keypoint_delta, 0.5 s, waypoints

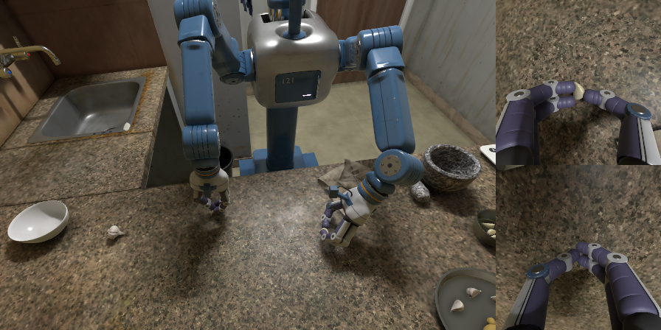R -132 586 398, -5 100 0, 100 5 0, 0, tips 0 -6 145, 12 5 146, -12 5 146. L 150 603 316, -56 81 -16, 6 24 97, 9, tips 0 15 129, 12 -12 130, -12 -11 131. Camera 618, -5 73 68, 100 7 0

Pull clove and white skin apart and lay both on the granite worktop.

R500511502t500504498i500495498m500496498 L500504500500498491501503509t500498499i500502499m500504498
